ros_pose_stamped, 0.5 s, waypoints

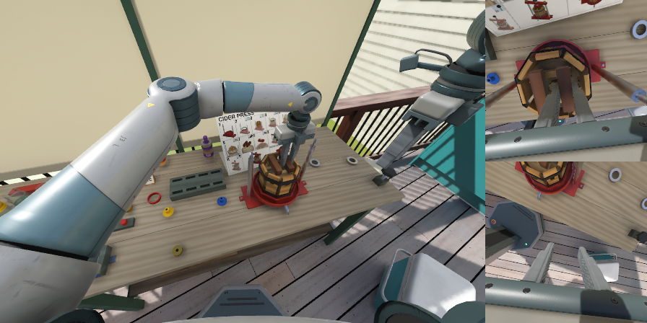R 417 -382 375, 0 0 -100, 50 -87 0, 49. L 576 -187 200, 0 0 -100, 26 -97 0, 23. Base. Head -1 46. Camera 136 -5 664, 69 -1 -72, -2 -100 0
right_pose: {position: {x: 0.4165, y: -0.3816, z: 0.3755}, orientation: {x: -0.966, y: -0.258, z: -0.001, w: 0.002}}
right_gripper: {position: 0.0492}
left_pose: {position: {x: 0.5759, y: -0.1869, z: 0.2004}, orientation: {x: 0.991, y: 0.132, z: 0.002, w: 0.002}}
left_gripper: {position: 0.0230}
base: {forward: 0.0000, left: 0.0000, turn_left: 0.000}
head: {pan: -0.019, tilt: 0.804}

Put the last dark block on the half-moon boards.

right_pose: {position: {x: 0.4167, y: -0.3817, z: 0.3754}, orientation: {x: -0.966, y: -0.258, z: -0.001, w: 0.002}}
left_pose: {position: {x: 0.5766, y: -0.1870, z: 0.2059}, orientation: {x: 0.991, y: 0.132, z: 0.001, w: 0.001}}
left_gripper: {position: 0.0340}
